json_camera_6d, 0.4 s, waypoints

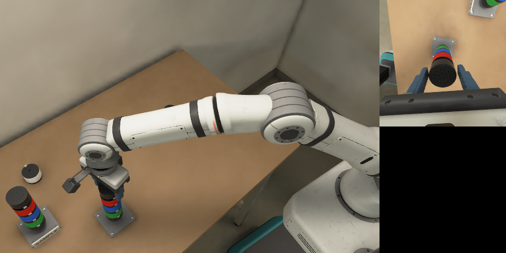R -206 157 873, -9 59 81, -82 -50 27, 59. Camera 1009, 9 -59 -80
{"arm": {"position": [-0.206, 0.157, 0.873], "rotation": [-0.563, 0.637, -0.526, -0.822, -0.500, 0.275], "gripper": 0.059}}

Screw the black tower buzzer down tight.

{"arm": {"position": [-0.198, 0.133, 0.840], "rotation": [-0.563, 0.637, -0.526, -0.822, -0.499, 0.275], "gripper": 0.080}}
